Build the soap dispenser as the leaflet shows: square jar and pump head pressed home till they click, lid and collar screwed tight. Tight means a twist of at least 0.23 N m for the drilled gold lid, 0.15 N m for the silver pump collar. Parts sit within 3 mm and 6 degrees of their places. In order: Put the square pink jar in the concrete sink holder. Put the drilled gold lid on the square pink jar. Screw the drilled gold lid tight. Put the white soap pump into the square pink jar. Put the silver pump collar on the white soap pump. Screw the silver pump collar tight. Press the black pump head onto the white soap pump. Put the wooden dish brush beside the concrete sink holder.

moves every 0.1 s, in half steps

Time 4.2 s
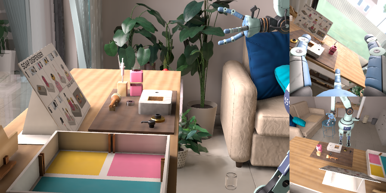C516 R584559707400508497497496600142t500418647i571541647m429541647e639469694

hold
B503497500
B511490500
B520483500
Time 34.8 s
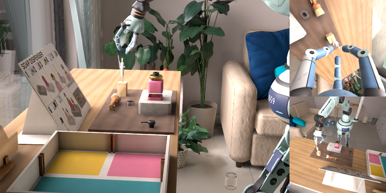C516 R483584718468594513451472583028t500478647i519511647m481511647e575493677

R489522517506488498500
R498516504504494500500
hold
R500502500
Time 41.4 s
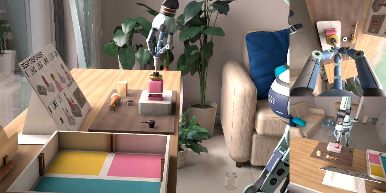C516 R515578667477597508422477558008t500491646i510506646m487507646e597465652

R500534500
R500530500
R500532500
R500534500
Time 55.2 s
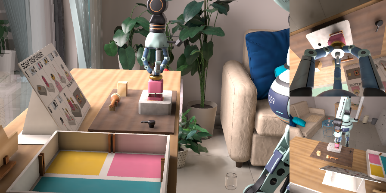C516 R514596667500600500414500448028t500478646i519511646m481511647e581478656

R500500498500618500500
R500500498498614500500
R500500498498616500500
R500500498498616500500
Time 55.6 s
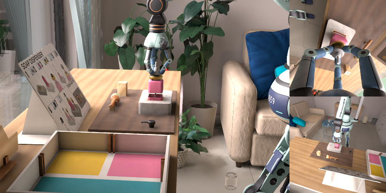C516 R514596667500600500405500533028t500478646i519511646m481511647e581478656

R500500498500616500500
R500500500500614500500
R500500500498616500500
R500500500498618502500
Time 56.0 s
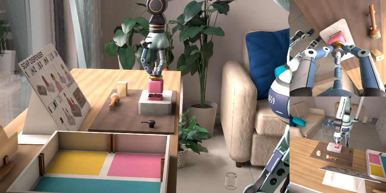C516 R515596667500600500464500593028t500478646i519511646m481510647e581479656

R500500500500616500500
R500500500500616500500
R498500500500616500500
R500500500500618500500
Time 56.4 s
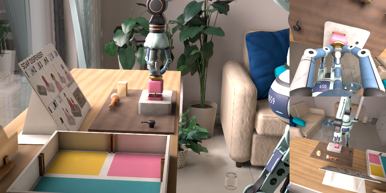C516 R514596667500600500548500587028t500478646i519511646m481511647e581479656

R500500500500616500500
R500500500500610502500
R500500500500596502500
R500500500500574500500
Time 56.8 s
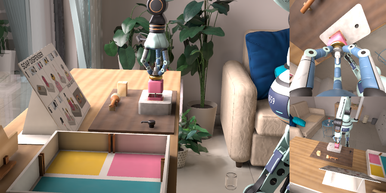C516 R514596667500600500594500533028t500478646i519511646m481511647e581479656

R500500500500542500500
R500500500500514500500t500507497i491496496m509493495
Rt500506498i492497497m507494497
hold
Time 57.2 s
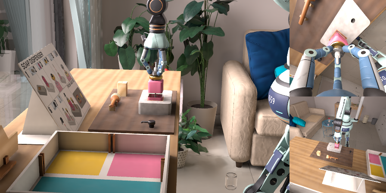C516 R514596667500600500600500506029t500478646i519511646m481511647e581479656

Rt500504499i494498498m506496498
Rt500502499i498499499m502499499
Rt500499500i501500500m499501500
Rt500497500i503501500m497501500
Rt500495500i504502500m496502500
Rt500494500i505503500m495503500
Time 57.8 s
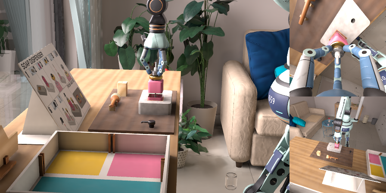C516 R514596667500600500600500506035t500474647i522512647m478512647e581479656

Rt500497500i503502500
hold
R500500500500494500500
R500500500500472500500m500500499
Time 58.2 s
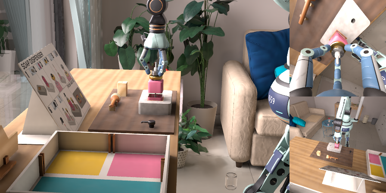C516 R514596667500600500600500508042t500471647i525514647m474514647e581479656

R500500500500444500500
R500500500500418500500
R500500500500400500500
R500500500500392500500
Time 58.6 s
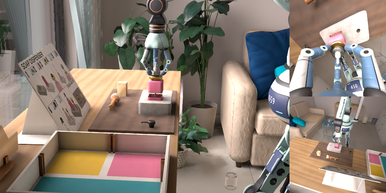C516 R514596667500600500579500561042t500471647i525514647m475514646e581479656

R500500500500390500500
R500500498502390500500
R500500498502390500500
R500500500500390500500
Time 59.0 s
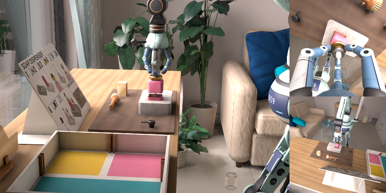C516 R514596667500600500509500600042t500471647i525514647m475514646e581479656

R500500502500388500500
R500500502500390500500
R500500500500390500500
R500500500502390500500
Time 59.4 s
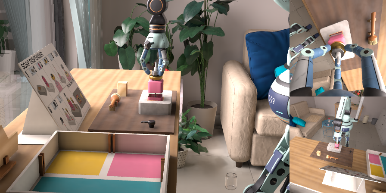C516 R514596667500600500432500573042t500471647i525514647m475514646e581479656

R500500500502388500500
R500500500500390498500
R500500500500390498500
R500500500500390500500
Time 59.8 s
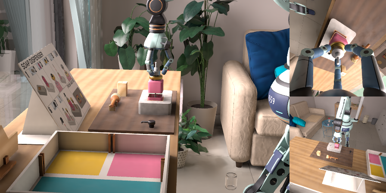C516 R515596667500600500400500498042t500471647i525514647m475514646e581479656

R500500500500394500500
R500500500502416500500
R500500500502446500500
R500500500500474500500
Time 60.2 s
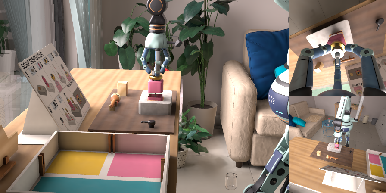C516 R515596667500600500420500440042t500471647i525514647m475514646e581479656

Rt500505500i496498500m504498500
R500500500500498500500
Rt500505500i496498500
Rt500505500i496498500m504498500
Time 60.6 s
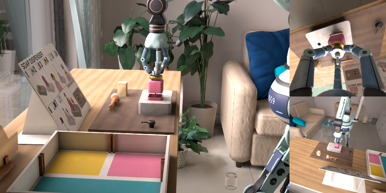C516 R515596667500600500422500437035t500475647i522513647m478513646e581479656

Rt500503500i496498500m504498500
Rt500500499i496497500m501499500
Rt500504499i497498499m502499499
Rt500507497i494496497m506496497
Rt500510496i491495495m510495495
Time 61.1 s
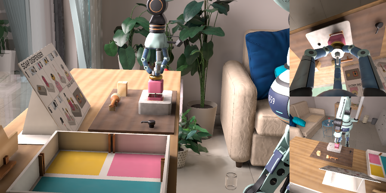C516 R515596667500600500422500437030t500477647i519511647m479512646e581479656

Rt500508497i493496496m508496497
R500500500500504500500
R500498500500528500500
R498498500500554500500i492495497m507495497
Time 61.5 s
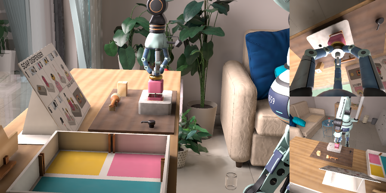C516 R515596667500600500414500449029t500478647i520511646m480512646e581479656

R498500500500580500500
R500500500500600500500m507494497
R500500500498606502500t500509497i490496496m508493497
R500500500498606502500t500509496i489495495m509493496
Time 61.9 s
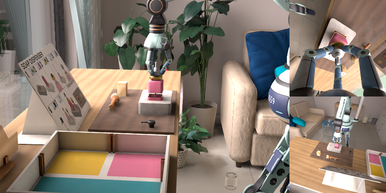C516 R514596667500600500402500520029t500478647i520511646m480512646e581479656

R500500500500610500500t500510496
R500500500500608500500i489495495m509493495
R500500500498608500500
R500500500498608500500
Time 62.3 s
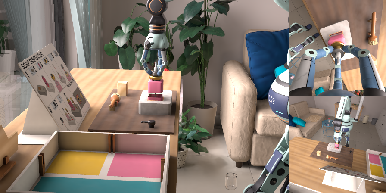C516 R514596667500600500447500585029t500478646i519511646m481512646e581479656

R500500500500608500500
R500500500500608500500
R500500500500608500500
R502500500500608500500
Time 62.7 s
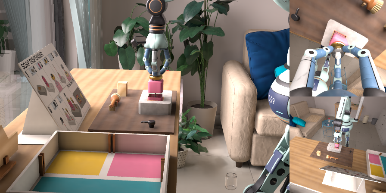C516 R514596667500600500526500597029t500478646i519511646m481512646e581479656

R502500500500608502500
R500500500500610502500
R500498500498606500500
R500500500498604500500
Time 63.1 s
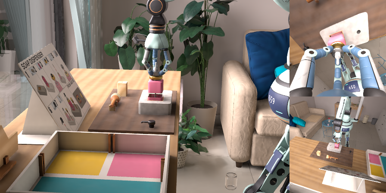C516 R514597667500600500588500548029t500478646i519511646m481512646e581479656

R502500500500592500500
R502498498500570500500t500509497i488495495m508492496
R500498498500538500500
hold
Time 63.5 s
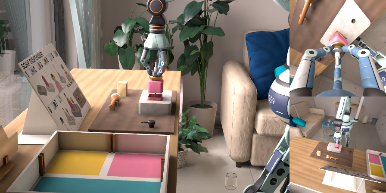C516 R514597667500600500600500507029t500478647i519511646m480511646e581479656

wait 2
Rt500505498i494497498m504496498
Rt500499500i500499500m501500500
Rt500498500i502501500m498501500
Rt500496500i503502500m496502500
R500500500t500494500i504503500m494503500
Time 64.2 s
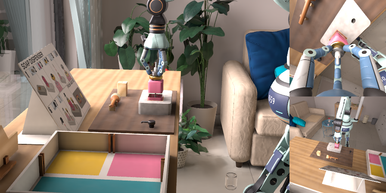C516 R514596667500600500600500507034t500476647i522512647m479513646e581479656

Ri504503499m496502500
Ri502502500
hold
R500500500500486500500
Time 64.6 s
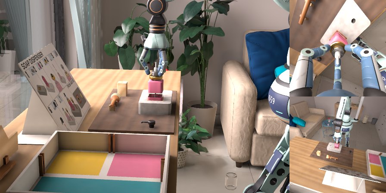C516 R514596667500600500600500508043t500471647i525515647m475515646e581479656

R500500500500460500500
R500500500500432500500m500500501
R500500500500410500500
R500500500500398500500
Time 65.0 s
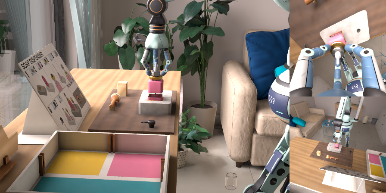C516 R514596667500600500580500560043t500470647i525515647m475515647e581479656

R500500500502394500500
R500500500502406500500
R500500500500434500500
R500500500500462500500
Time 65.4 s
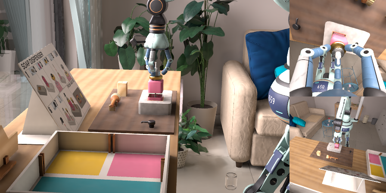C516 R514596667500600500532500595043t500470647i525515647m475515647e581479656

R500500500500484500500
Rt500506500i496497500m505497500
hold
Rt500507500i495497500m505497500
